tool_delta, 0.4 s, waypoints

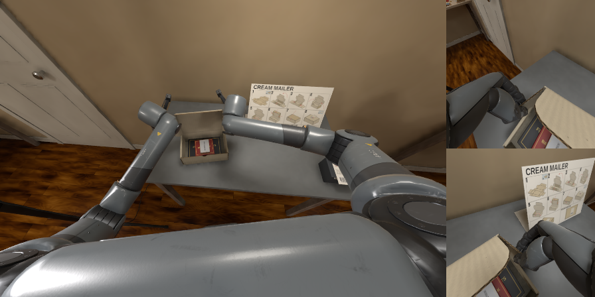R 20 556 497, -48 87 15, 76 32 57, 1, tips 17 38 123, 24 55 124, 6 55 125, -13 49 121. L -241 557 463, 43 87 26, 87 -32 -36, 0, tips 17 -36 123, 24 -53 125, 6 -53 125, -13 -48 121. Base. Head -6 58. Camera 1524, 0 85 53, 100 0 0

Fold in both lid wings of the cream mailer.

R490484515509517519499t502513496i500493498m500494497r499501500 L492516516492518481499t503486496i499509497m500504498r500500500 B500500500 E502500
